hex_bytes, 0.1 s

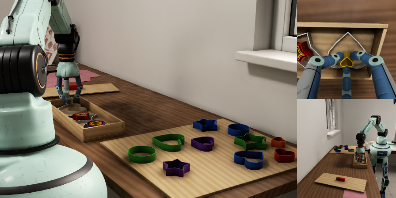R -306 423 1554, 0 100 -2, -3 2 100, 17, tips 0 -15 147, 15 8 146, -15 9 147. Base. Camera 1325, 0 26 97, 100 0 0

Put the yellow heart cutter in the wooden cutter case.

801803846800800800FC6800800800800800800800800800800800800
